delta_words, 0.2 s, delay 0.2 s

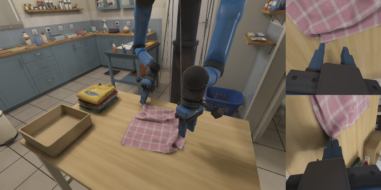R -23 458 665, -34 67 -66, -31 -74 -59, 3. L 150 411 386, -1 100 -2, 82 2 57, 40. Base. Camera 1284, -3 53 85, 100 5 0

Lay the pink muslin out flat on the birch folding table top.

R right 0 open 1 L right 3 down 19 away 16 tipaway 1 ccw 15 close 1 B500500500
